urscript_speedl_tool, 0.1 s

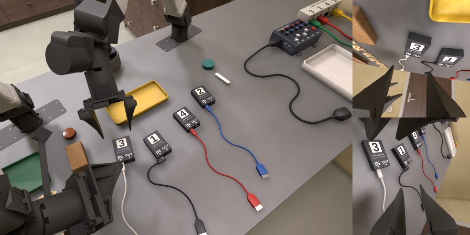R -128 425 179, 67 56 49, 60 -79 9, 32. L -147 457 292, 22 72 -66, 93 4 36, 63. Camera 535, 0 81 58, 100 0 0

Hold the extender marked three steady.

speedl(in_tool([0.000, 0.000, 0.000, 0.00, 0.00, 0.00]), a=5) # right
rq_move(147) # right
speedl(in_tool([0.013, -0.044, 0.018, 0.05, -0.05, 0.14]), a=5) # left
rq_move(41) # left
